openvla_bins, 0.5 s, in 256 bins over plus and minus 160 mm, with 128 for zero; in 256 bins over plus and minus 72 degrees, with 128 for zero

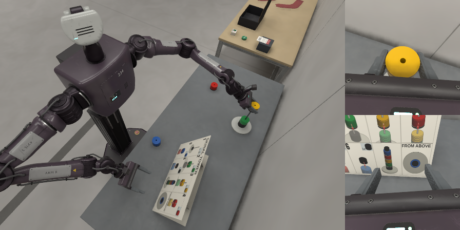R -133 326 908, 77 50 39, -27 81 -52, 85. L 502 -44 1116, 78 51 37, -28 80 -53, 54. Base. Camera 1937, 3 -53 -85

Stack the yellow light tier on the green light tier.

129 128 128 128 128 128 196 128 159 176 128 128 128 112 128 128 128
